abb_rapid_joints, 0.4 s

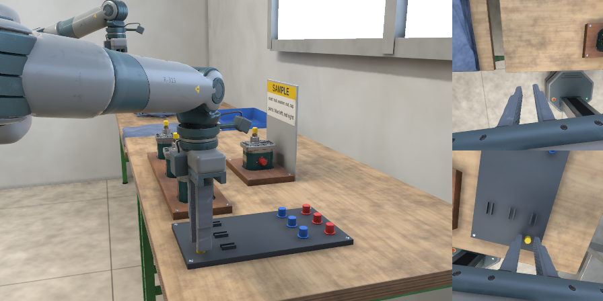R joints 88 78 -98 122 84 -82 -141, 452 -438 35, -1 0 -100, 10 -99 0, 27. L joints 107 91 -85 126 -77 107 -136, 369 502 213, 0 0 -100, 11 -99 0, 25. Torso joints 720. Base. Camera 310 -1114 368, 26 93 -25, 96 -27 -1
T_ROB_R: MoveAbsJ [88.1,77.7,-98.1,122.4,84.4,-81.8,-140.8], vmax, fine, tool0;
T_ROB_R: g_MoveTo 26.5;
T_ROB_L: MoveAbsJ [107.0,91.2,-85.3,126.4,-77.3,107.5,-136.3], vmax, fine, tool0;
T_ROB_L: g_MoveTo 25.1;
Set_torso [719.7];
Set_base [0.0,0.0,0.0];

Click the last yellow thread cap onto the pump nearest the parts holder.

T_ROB_R: MoveAbsJ [87.1,77.5,-98.5,122.1,83.5,-80.8,-140.8], vmax, fine, tool0;
Set_base [0.0,-0.2,0.0];
